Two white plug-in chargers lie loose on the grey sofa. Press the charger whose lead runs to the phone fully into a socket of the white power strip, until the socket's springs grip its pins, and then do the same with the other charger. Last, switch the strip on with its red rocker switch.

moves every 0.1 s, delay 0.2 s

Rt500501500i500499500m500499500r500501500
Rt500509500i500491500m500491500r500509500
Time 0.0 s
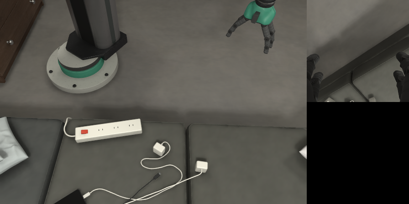C556 R586655425500600500580500440126t518426647i518574647m482574647r482426647e564593437

R500500500501500500500t500512500i500488500m500488500r500512500
R500500499504500500500t500511500i500489500m500489500r500511500
R499500498507500500500t500507499i500490499m500490499r500510499
R496498496512501498500t500506500i500489500m500489500r500511500
R493494494519502496500t500505500i500489500m500489500r500511500
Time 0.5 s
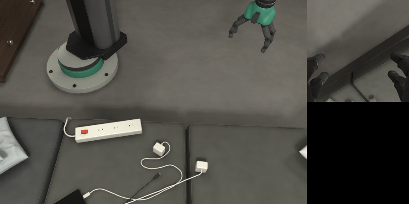C556 R586655425500600501580501440111t518436647i518563647m482563647r482437647e564593435

R488489488523504492500t500506500i500488500m500488500r500512500
R482484484524507488500t500507500i500489500m500489500r500511500
R474480481521511485500t500508500i500489500m500489500r500511500
R469478477517514483500t500509500i500488500m500488500r500512500
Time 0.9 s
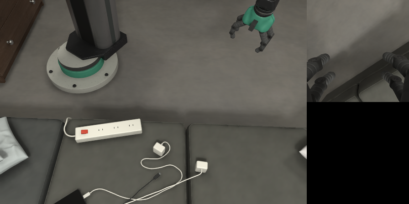C556 R584653423504597524579511440090t518444647i518550647m482550647r482450647e558593419

R463477473513518483500t500509500i500495500m500495500r500505500
R458478470509521483500t500509500i500495500m500495500r500505500
R455480468505522485500t500511500i500496500m500496500r500504500
R453483467503523487500t500505499i500489498m500489498r500511498
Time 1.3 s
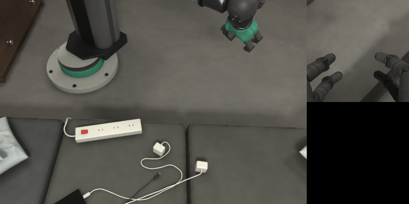C556 R571643413536580548567513427064t518456647i518536647m482536647r482464647e529593400

R452485466501524489500t500521495i500466489m500466489r500534489
R452487466500525490500t500505499i500493499m500493499r500507499
R452489466499524492500t500498501i500510502m500510502r500490502
R452491466498524494500i500519505m500519505r500481505
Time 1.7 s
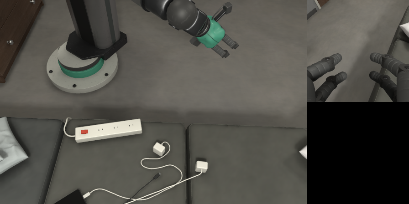C556 R554635400563568536544507411047t518466646i518528646m482528646r482472646e494593396

R452492465498524495500
R453492465498523495500
R452493465498523496500
R452493466498523496500
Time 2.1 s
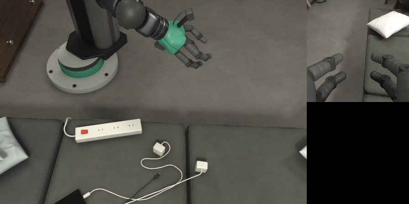C556 R531630381580559505505502400047t518468646i518531646m482531646r482469646e467593398

R455493467498522496500
R457494468498521497500
R461494471498519497500
R468494476498516497500
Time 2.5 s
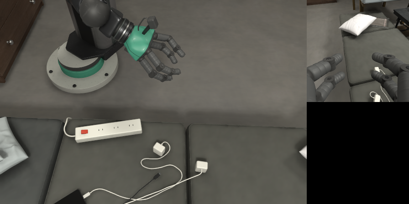C556 R510626365581554476471500404049t518467646i518532647m482532647r482468647e448593401

R476495482499512498500
R484497488499508499500
R491498493499504499500
hold
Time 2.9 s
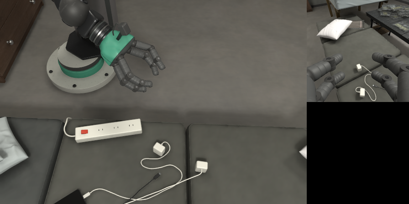C556 R495624353575549456449500414049t518467646i518532647m482532647r482468647e438593402

hold
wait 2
R500501500
R500503500
R500506500
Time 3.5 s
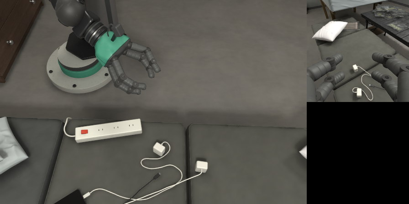C556 R493623351573549453446500416049t518467646i518532647m482532647r482468647e437593402

R500510500e500509500
R500513500e501512500
R500517500e501516500
R500520500e501519500
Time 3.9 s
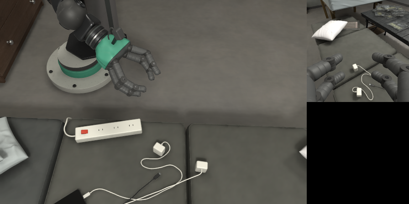C556 R493626351574548453446500416049t518467646i518532647m482532647r482468647e437596402

R500524500e501521500
R500527500e502522499
R500528500500500500500e502522499
R500526500e501522499
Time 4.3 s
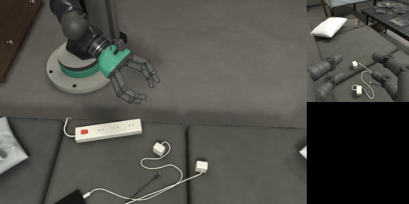C556 R493636351573549453446500416049t518467646i518532647m482532647r482468647e437604402

R500525500e501521500
R500524500e500522500
R500525500e501522500
R500525500e501522500
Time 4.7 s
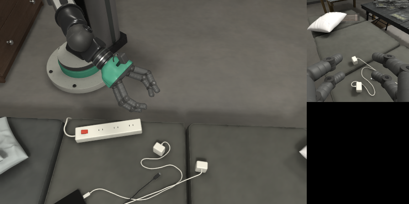C556 R493647351573550453446500416049t518467646i518532647m482532647r482468647e437614402

R500525500e501521500
R500525500e500521500
R500525500e500521500
R500525500e500521500
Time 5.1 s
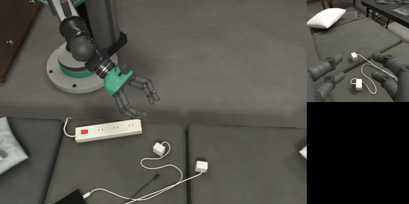C556 R493657351573550453446500416049t518467646i518532647m482532647r482468647e437624402

R500523500e500522500
R500524500e500522500
R500524500e500521500
R500525500e500521500
